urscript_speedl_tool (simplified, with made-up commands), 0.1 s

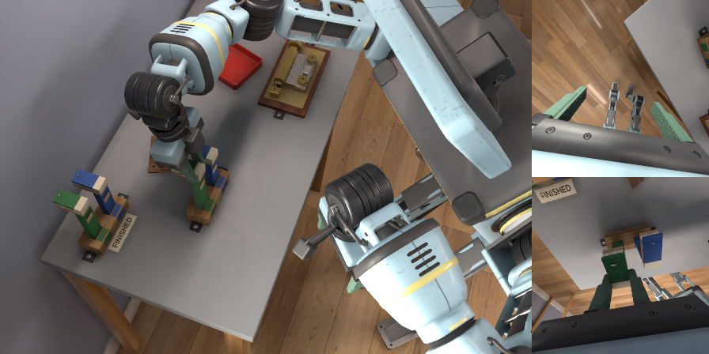R -118 951 560, 25 96 -10, 34 1 94, 28. L 138 889 362, 0 100 0, -35 0 94, 110. Base. Camera 1127, 2 87 50, 100 -2 0

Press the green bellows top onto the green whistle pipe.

right: speedl(in_tool([0.007, 0.001, 0.025, 0.00, 0.00, 0.00]), a=5)
right: rq_move(255)
left: speedl(in_tool([0.000, 0.000, 0.000, 0.00, 0.00, 0.00]), a=5)
left: rq_move(0)
set_base([0.000, 0.000, 0.00])
